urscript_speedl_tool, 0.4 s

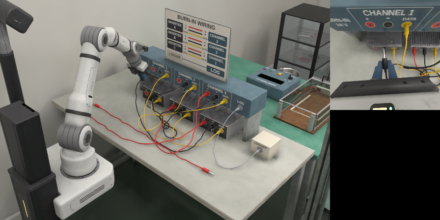R -124 975 1895, 26 90 34, 78 1 -62, 14. Camera 1173, 0 53 85, 100 1 0

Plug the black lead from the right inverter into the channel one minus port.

speedl(in_tool([0.107, 0.022, 0.051, -0.11, 0.01, 0.19]), a=5)
rq_move(255)
